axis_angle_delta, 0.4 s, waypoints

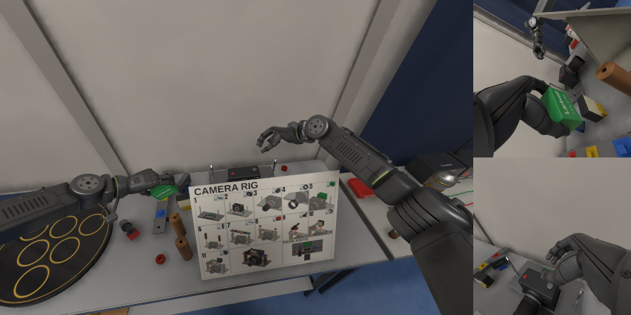R 643 -20 1030, -24 64 -73, 94 34 -1, 20, tips 12 23 105, 20 55 105, 5 56 105, -9 33 56, -19 34 49. L 490 300 951, 47 -17 -86, -41 82 -39, 65, tips 13 -1 104, 19 -78 106, 6 -78 106, -8 -36 47, -19 -35 43. Base. Camera 136 13 1465, 71 8 -70, 11 -99 0

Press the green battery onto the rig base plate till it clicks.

right position: 0.0 -0.2 0.0; rotation: 0.99 0.07 -0.15 0.1; thumb: -0.1 0.0 -0.1; index: 0.0 0.0 0.0; middle: 0.0 -0.1 0.0; ring: 0.0 0.1 -0.1; little: 0.0 0.0 -0.1
left position: 0.0 -0.1 0.1; rotation: 0.99 0.11 -0.08 0.1; gripper: 5.0; thumb: 0.1 -2.9 -0.3; index: -0.1 1.2 0.1; middle: -0.1 1.1 -0.1; ring: 0.0 0.0 0.0; little: 0.0 0.0 0.0
base: -0.2 -0.2 -11.3
